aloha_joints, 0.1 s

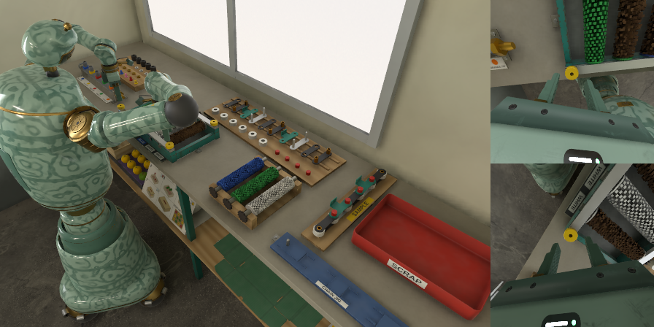R joints 132 53 -114 137 132 -93 147, 354 -202 128, -1 1 -100, 65 76 0, 48. L joints 124 53 -104 136 -108 100 -150, 357 196 131, -1 0 -100, -34 -94 0, 48. Torso joints 266. Base. Camera -142 -1180 888, 51 56 -66, 73 -68 -2
[2.161, 0.927, -1.822, 2.375, -1.883, 1.749, -2.625, 0.43, 2.304, 0.924, -1.992, 2.387, 2.308, -1.622, 2.559, 0.43, 0.266, 0.000, 0.000, 0.000]

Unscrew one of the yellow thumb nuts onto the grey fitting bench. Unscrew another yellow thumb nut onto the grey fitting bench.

[2.087, 0.931, -1.867, 2.400, -1.965, 1.691, -2.573, 0.43, 2.223, 0.920, -2.023, 2.413, 2.175, -1.576, 2.585, 0.43, 0.266, 0.000, 0.000, 0.000]
